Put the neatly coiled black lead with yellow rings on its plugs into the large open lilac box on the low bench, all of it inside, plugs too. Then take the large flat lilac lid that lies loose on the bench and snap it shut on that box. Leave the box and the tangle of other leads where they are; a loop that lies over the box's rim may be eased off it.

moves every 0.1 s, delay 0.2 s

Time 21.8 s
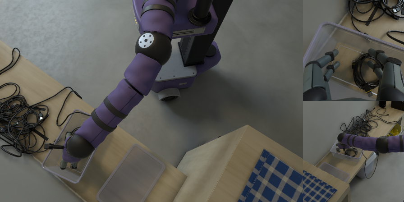C570 R422687269451587500499500600073t518455646i518544646m482544647r482456647e502603330

R502499499
R502499499
hold
hold
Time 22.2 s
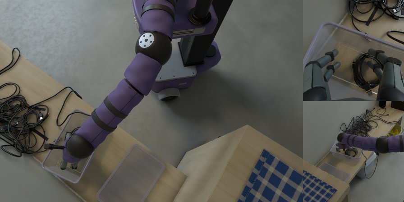C570 R422686269451587500499500600073t518455646i518544646m482544647r482456646e502603330

R500491500
R500482500e507490499
R501473501e508484497
R501468502500499500500e511476498
R501467506500494500500e516471498
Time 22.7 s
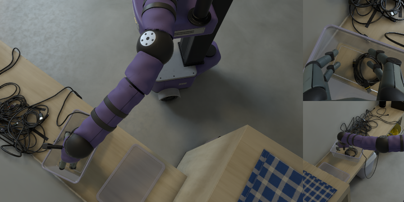C570 R422681269451587500499500600073t518455646i518544646m482544647r482456646e505599329

R503472510500490500500
R503480514499487501500
R504488516499484501500
R505493517500483501500
